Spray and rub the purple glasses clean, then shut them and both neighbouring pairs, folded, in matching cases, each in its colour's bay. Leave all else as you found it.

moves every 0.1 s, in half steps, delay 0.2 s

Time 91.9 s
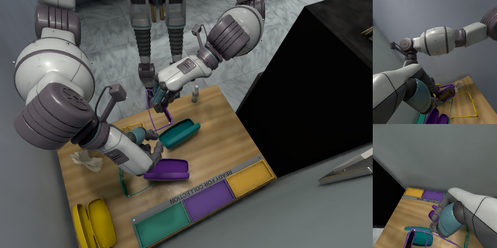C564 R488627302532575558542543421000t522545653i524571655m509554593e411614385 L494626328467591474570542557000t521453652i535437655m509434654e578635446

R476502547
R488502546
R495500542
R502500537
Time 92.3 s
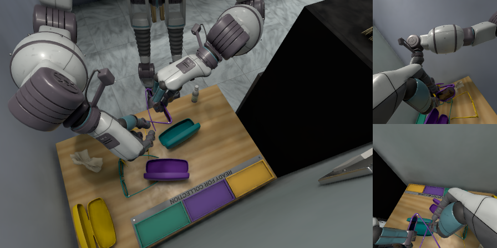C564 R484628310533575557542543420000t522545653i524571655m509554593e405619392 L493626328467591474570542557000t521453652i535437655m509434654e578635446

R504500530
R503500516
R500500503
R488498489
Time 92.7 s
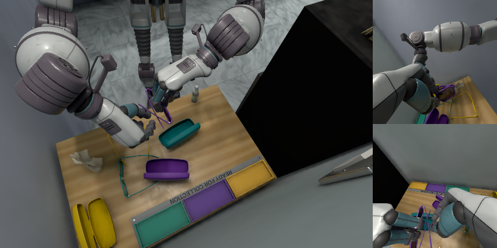C564 R484627316533575557542543420000t521546653i524571655m509554593e403622396 L494626328467591474570542557000t521453652i535437655m509434654e578635446

R478494479
R471490474
R474490477 L500500500
R483494485
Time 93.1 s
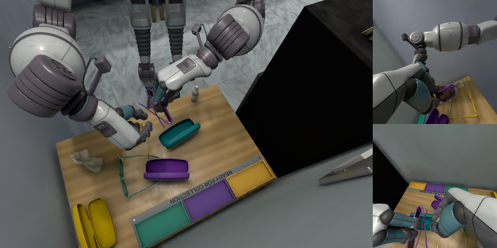C564 R480626313533575558542543420000t522545653i524571655m509554593e402620394 L494626328467591474570542557000t521453652i535437655m509434654e578635446

hold
hold
R501500502
hold
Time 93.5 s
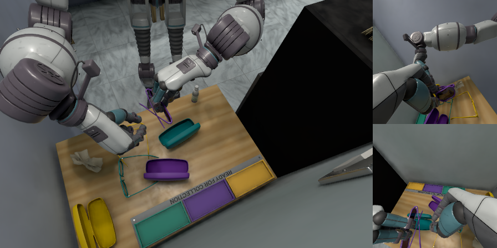C564 R478626311533575558542543420000t522545653i524571655m509554593e401619393 L494626328467591474570542557000t521453652i535437655m509434654e578635446

hold
Rt500498501i500503501m500500501
Rt499486503i500517503m499501514
Rt499466503i502537503m498513538
Rt500453499i506545499m499548554
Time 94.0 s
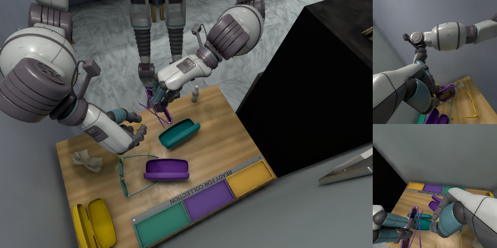C564 R478626311533575558542543420004t521541655i524577657m508554598e401619393 L494626328467591474570542557000t521453652i535437655m509434654e579634446

Rt501457495i506538495m501571542
Ri507522495m502551519
Rm502527502
Rm501511499
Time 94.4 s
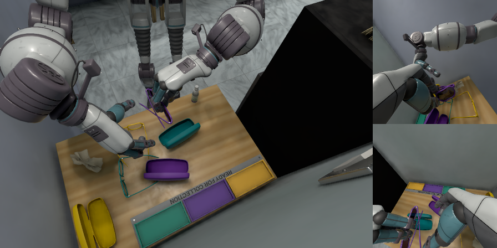C564 R478626311533575558542543420112t521490653i531627654m508619655e401619393 L494626328467591474570542557000t521453652i535437655m509434654e579634446

Rm501508500
Rt500499500m500504500
Rt500504501i500497501m500498500
Rt500511502i500492501m500494500 L512492498500492500500
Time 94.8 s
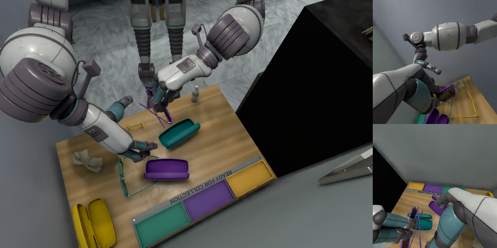C564 R478626311533575558542543420119t521486652i533630653m509630654e401619393 L494626328467591474570542557000t521453652i535437655m509434654e579634446

Rt500514501i500489501m500491500 L528480493497482500500
Rt500513500i500489500m500490500 L545466489496470501500
Rt500511500i500490500m500490500 L561456487493458501500e475520533
R508510491494502505500t500510500i500490500m500490500 L567452484493450501500e458526534
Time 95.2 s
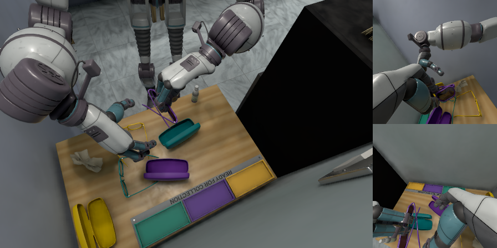C564 R478626311533575558542543420094t522503653i533616655m509619654e401619393 L501621326471590467560544567000t521453652i535437655m509434654e578636449

R518526478486506511500t500511500i500490500m500489500 L569450483493448501500e446528526
R530544463477514519500t500511500i500490500m500489500 L567450482493446501500
R541562452467518526500t500511500i500490500m500489500 L567452482492446499500
R547568444460520530500t500510500i501489500m500490500 L567452482492446499500e439518495
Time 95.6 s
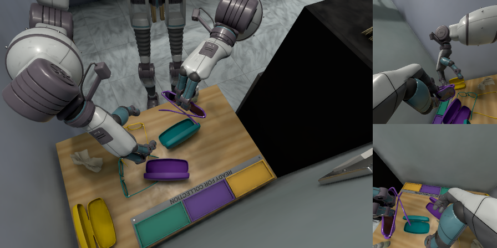C564 R482633305528584547532537413067t522516653i533603655m509605654e403619393 L516611322485588454530548582000t521453652i535437655m509434654e568641454

R549570443457522532500t500509500i501489500m500490500 L567450482492446499500e466506484
R550572444457522532500t500501500i500495500m500490500 L566450480492446499500e476498473
R551570446458522531500t500501500i500495500m500495500 L568448479492446499500e488492463
R544562452464518526500t500502500m500496500 L568450479492448499500e509484454
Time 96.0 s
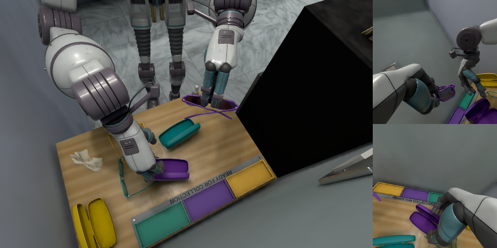C564 R491647293514597521514519403048t522524653i534592655m509593654e410621393 L530601318501585448501552585000t521453652i535437655m509434654e560643451

R534550462472514520500i500498500 L568452479492448499500e506482447
R520526477482508512500t500504500i499498500m500497500 L559456481494456499500e501482448
R507510492t500499500i499500500m501500500 L543464486496466498500e513478456
Rt499500500i500501500m500501500 L524478491499480498500e520482471
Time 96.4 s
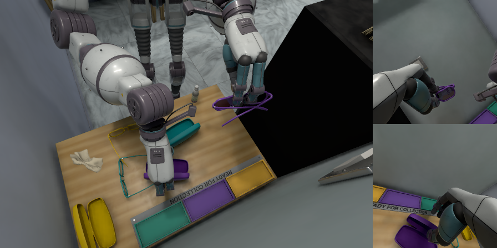C564 R498657285501600501503501400042t522526653i534589655m509589654e418622393 L545592314519583447471556578000t521453652i535437655m509434654e560639441

R500500500m500501500 L510492497499492498500e513492487
Rt500501500 Le504500499
L500500500
hold
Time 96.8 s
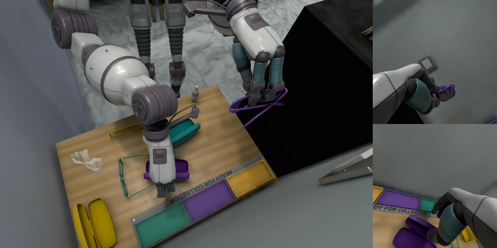C564 R497658284500600500503500400043t521526653i534590655m509590654e418622393 L548589313524582448465557574000t521453652i535437655m509434654e563637438

Ri500499500
hold
hold
R500516500t500502500i500498500m500498500
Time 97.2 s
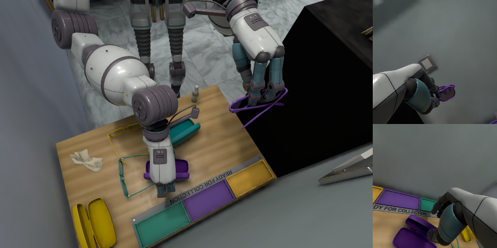C564 R497657284500600500503500400042t521527653i534589655m509590654e418622393 L548589313525582448465557574000t521453652i535437655m509434654e563637438

R500534500500502500500t500505500i500495500m500495500
R500542500i500495500
R502534499t500504500i500495500m500495500
R500520500t500504500i500495500m500495500
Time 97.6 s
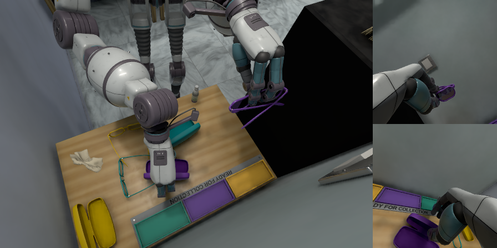C564 R497663284500600500502500400034t521531653i534585655m509586654e419623395 L548589313525582448465557574000t521453652i535437655m509434654e563637438

Rt500504500i500495500m500495500
Rt500504500i500495500m500495500
Rt500504500i500495500m500495500
Rt500504500i500495500m500495500
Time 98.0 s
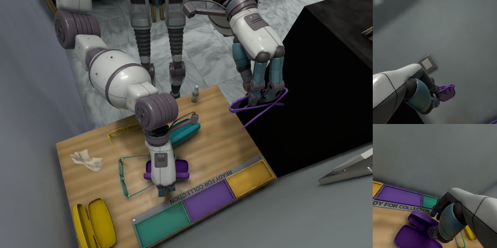C564 R497665284500600500502500400022t522536653i534578655m509579654e419624395 L548589313525582448465557574000t521453652i535437655m509434654e563637438

Rt500504500i500495500m500495500
Rt500505500i500495500m500495500
Rt499500500i500500499m500498500
Rt501509497i499496498m500497498
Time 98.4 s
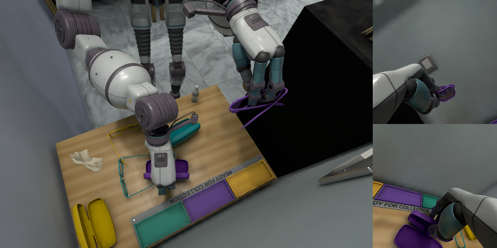C564 R497665284500600500502500400015t522538654i534573655m509574655e419624395 L548589313525582448465557574000t521453652i535437655m509434654e563637438

Rt502518494i498492497m499493496
Rt502524492i498488496m499490495
hold
Rt502518494
Ri498489496m499491496
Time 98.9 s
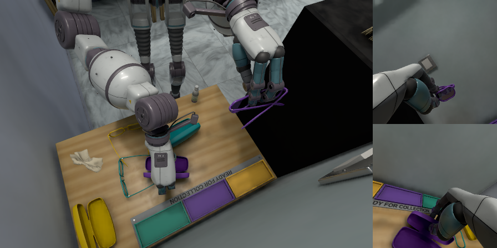C564 R497665284500600500502500400004t522546651i533571654m509571653e419624395 L548589313525582448465557574000t521453652i535437655m509434654e563637438

R500496500t501514495 L503498503
R500474500 L518490513
R501446502500498500500 L540480527
R505418506500492500500e487480477 L562468542
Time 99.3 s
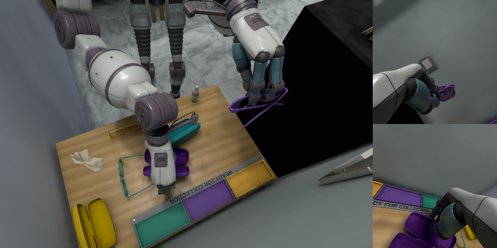C564 R497664284500600500502500400003t522547651i533570654m508570653e419624395 L549588314525582448465557574000t521453652i535437655m509434654e564637438

R510400515501484502500 L574460553
R515388521501476502500 L566464547
R521388529501470502500 L549474535e538488515
R528396541503464500500 L525488518e523492507
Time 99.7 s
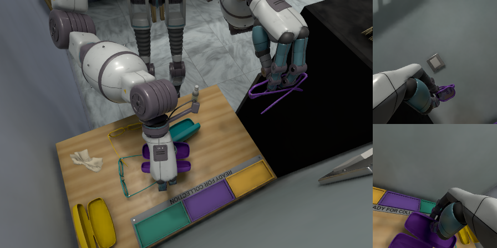C564 R499646286500600499510499401003t522547651i533570654m508570653e416619390 L562581323524582448465558574000t521453652i535437655m509434654e574635443

R537402552502460499500 L507494505e507496499
R547416565502454499500 Le500500497
R553426575503450500500
R561442585503448500500
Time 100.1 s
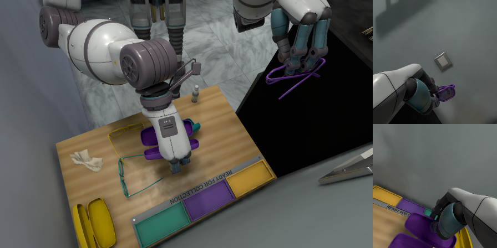C564 R505625296500600499536499407003t522547651i533570654m508570653e413615386 L566579326524582448465557574000t521453652i535437655m509434654e577635444

R566456591503446500500
R569472596503444500500
R569486596503442500500
R571504597503442500500
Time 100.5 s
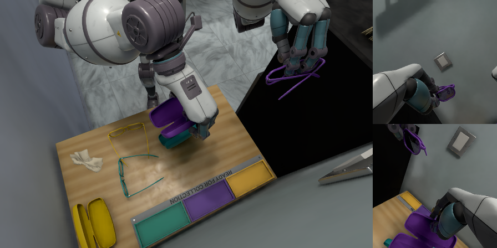C564 R520613316500600499572500431003t522547651i533570654m508570653e414613383 L566579326525582448465557574000t521453652i535437655m509434654e577635444

R569516596502444499500
R568532594502444499500e502490490
R564546589503446500500e497484487
R558562582503450500500e510498500
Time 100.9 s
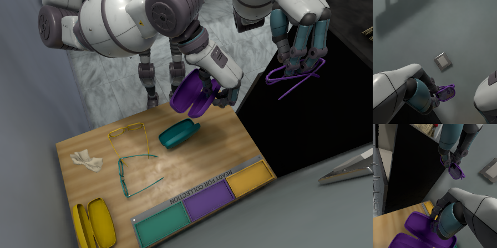C564 R533615334500600499592500461003t522547651i533570654m508570653e417612383 L566579326525582448465557574000t521453652i535437655m509434654e577635444

R554578577504452499500
R548590566504454499500t500514495
R541596554502458499500
R531606542502464499500
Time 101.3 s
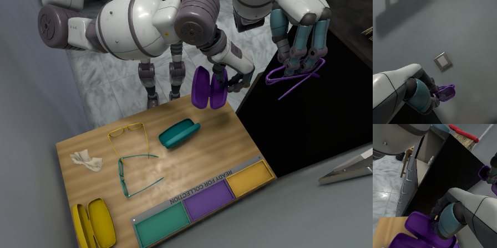C564 R545629351500600500600500496003t522547651i533570654m508570653e420614384 L566579326525582448465557574000t521453652i535437655m509434654e577635444

R521612532502470499500
R514606520500478500500
R508596514500482500500
R506572508
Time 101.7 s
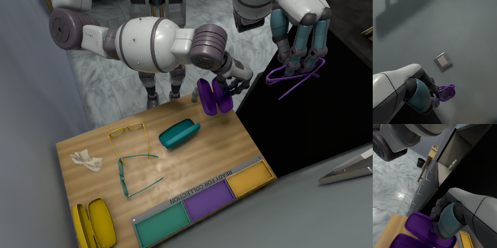C564 R551654359500600500597500523003t521546651i533570654m508571653e424619389 L566579326525582448465557574000t521453652i535437655m509434654e577635444

R503546503500496500500
R501520502
hold
hold
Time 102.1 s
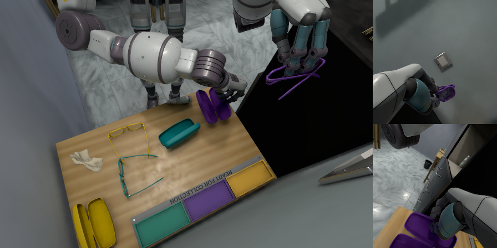C564 R552665360500600500596500528003t521546651i533570654m508571653e425621392 L566579326525582448465557574000t521453652i535437655m509434654e577634444

hold
hold
Rt500507498i499495498m500496498
Rt500499500i500499500m500499500
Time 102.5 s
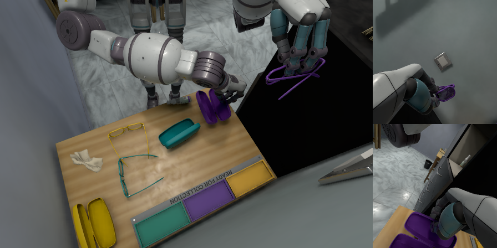C564 R552665361500600500596500528003t521546651i533570654m508571653e425621392 L566579326525582448465557574000t521453652i535437655m509434654e577635444

R500498500i500501500m500501500
hold
Rt500501500i500501500m500501500
Rt500500499i500501500m500501500
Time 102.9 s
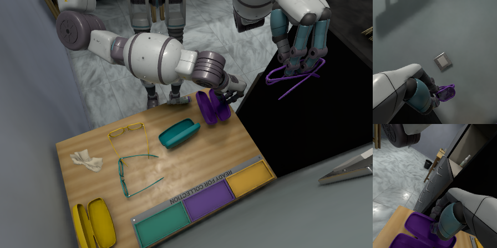C564 R552665361500600500596500528008t521544652i533572654m508572653e425621392 L566579326525582448465557574000t521453652i535437655m509434654e577635444

Rt500497500i500505500m500505500
R500496500t500490500i500512500m500512500
R500484500t501484501i500515500m500514501
R500470500t501486501i500512500m500511501
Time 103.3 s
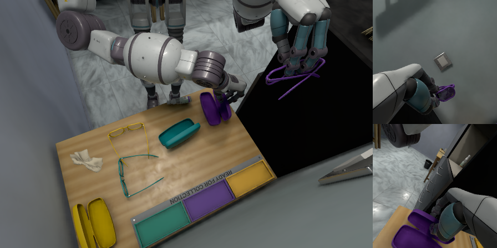C564 R552665361500600500596500528019t521539652i533578654m508579653e425621391 L566579326525582448465557574000t521453652i535437655m509434654e577635444

R500462500t500493501i501506500
R500462500m501502500
R500476500t500501500
Rt500501500i500499500
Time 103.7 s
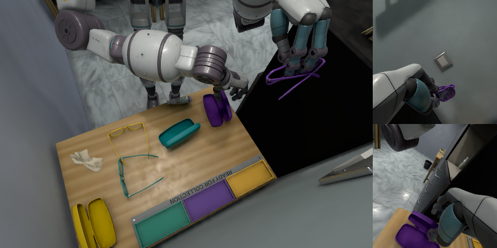C564 R552658360500600500596500528043t521526653i534590654m509589654e425619390 L566579326525582448465557574000t521453652i535437655m509434654e577635444

hold
hold
R500498500
hold
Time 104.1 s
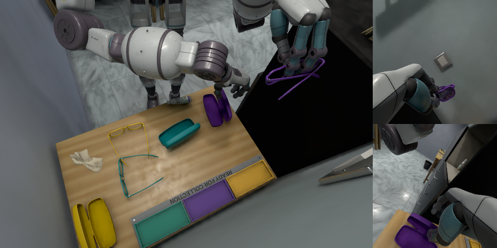C564 R552657360500600500596500528042t522527653i534589654m509589654e425619389 L566579326525582448465557574000t521453652i535437655m509434654e577635444

hold
R498498501
hold
hold
hold
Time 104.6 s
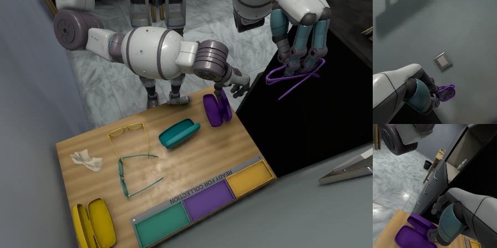C564 R552656361500600500596500528042t522527653i534589654m509589654e425619389 L566579326525582448465557574000t521453652i535437655m509434654e577635444

Le485506497
Le459516494
Le441520494
L500498500e433520493
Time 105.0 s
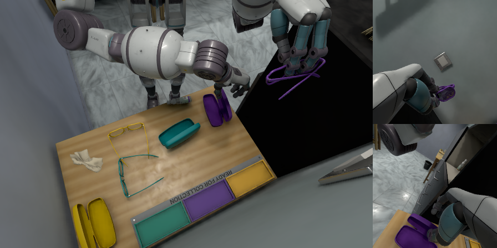C564 R552656361500600500596500528042t522527653i534589654m509589654e425619389 L566579326524582448465557574000t521453652i535437655m509434654e573636444

Le430518492
R501502502 L500500500e441514494
Le466506496
hold
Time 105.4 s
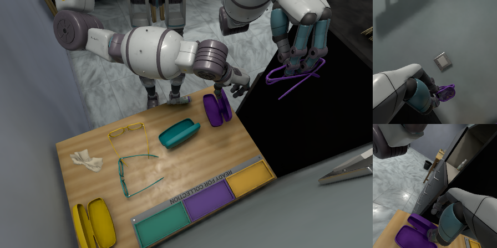C564 R552656361500600500596500528042t522527653i534589654m509589654e425619389 L566579326524582448465557574000t521453652i535437655m509434654e559640442

hold
hold
hold
hold
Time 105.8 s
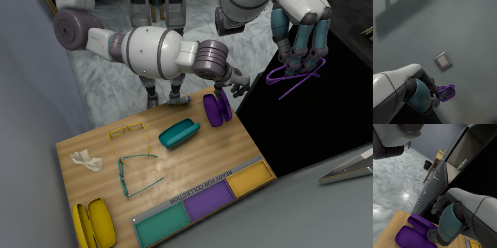C564 R552656361500600500596500528042t522527653i534589654m509589654e425619389 L566579326525582448465557574000t521453652i535437655m509434654e558640442

R482498481497508497500 L494518505507508497500
R463496460497516493500 L489538512518516493500
R439494441496526488500 L482558519530526489500
R424492425493532485500 L478570523537532485500
R416494418492536483500 L475578523539536484500
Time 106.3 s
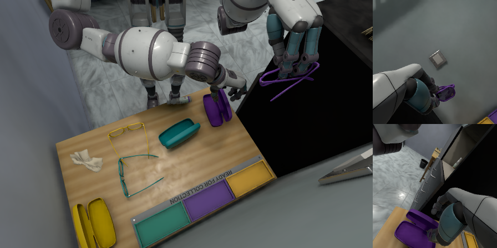C564 R543655351506600497599495514042t522527653i534589654m509589654e417620391 L564588329524588458480547586000t521453652i535437655m509434654e563640445

R418492417491538482500 L475576523540538486500
R419494419491538482500 L478574523541538485500
R419494419492538483500 L478574523541538485500
R419494419492538483500 L476576522541538485500
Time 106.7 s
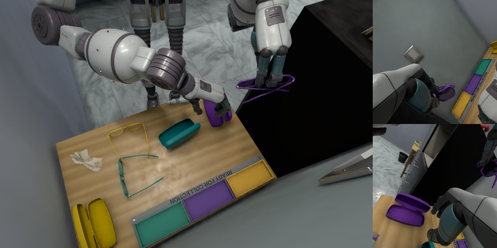C564 R526654333516598488598482487042t522527653i534589654m509589654e400623398 L558604335526594478509520597000t521453652i535437655m509434654e575637449

R423492421492536483500 L476576522541538485500
R437496438493528488500 L476576522541536485500
R455498454495520491500 L475576523540536486500
R478498476496510495500 L475576523540536486500
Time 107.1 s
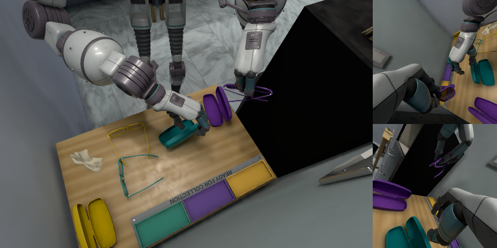C564 R512652318523595479590471466042t522527653i534589654m509589654e390625406 L553621341535594498536489593000t521453652i535437655m509434654e583633447

R494500492 L478570520538534487500
L486544511525522493500
hold
L498500501
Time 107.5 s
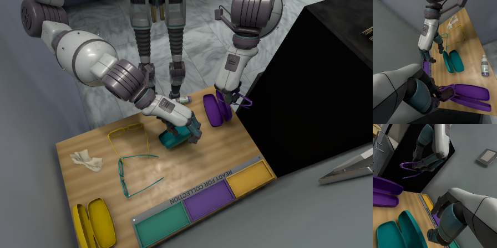C564 R510652316523595478588470464042t522527653i534589654m509589654e389625407 L550632344543590510551467579000t521453652i535437655m509434654e586630444

L500498503500500500500
hold
hold
hold
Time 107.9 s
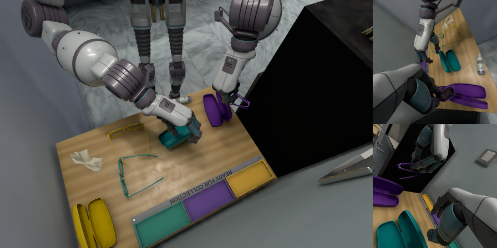C564 R510652316523595478588470464042t522527653i534589654m509589654e389625407 L550632345543590510552466579000t521453652i535437655m509434654e586630443

R500502500
hold
L500500500
hold
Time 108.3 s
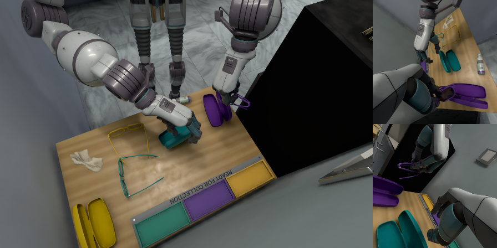C564 R510652316523595478588470464042t522527653i534589654m509589654e389625407 L550632345543590510552466579000t521453652i535437655m509434654e586630443

hold
L489532509518514493500
L477566519533530486500
L472582523539538484500e506486472
R500500497 L473580524539538484500e521472462
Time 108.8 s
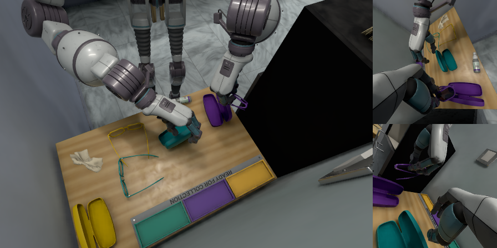C564 R510652316523595478588470464042t522527653i534589654m509589654e389625407 L547641348551585517559452565000t521453652i535437655m509434654e586629441

L473580527540536483500e532460454
L474578526537534485500e528456449
L479566522531526491500e519464457
L485548517523518494500e511472466
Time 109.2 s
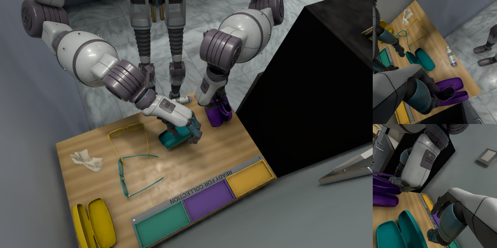C564 R510652316523595478588470464042t522527653i534589654m509589654e389625407 L542657353566571523564430531000t521453652i535437655m509434654e591622432

L492524509513510497500e506484482
L498508504
hold
hold
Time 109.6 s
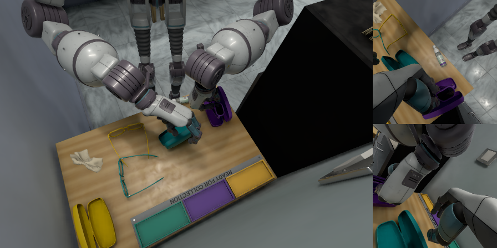C564 R510652316523595478588470464042t522527653i534589654m509589654e389625407 L541662355570568524564426521000t521453652i535437655m509434654e592618427

L499498498
hold
hold
hold
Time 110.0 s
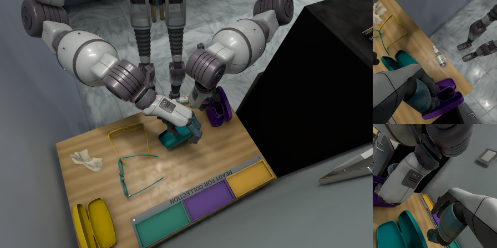C564 R510652316523595478588470464042t522527653i534589654m509589654e389625407 L540662355569568525565427521000t521453652i535437655m509434654e592618427

L503512503495504497500e517488499
L504524505489508493500e530478499
L507532505488508492500e527484504
L507530505491506495500
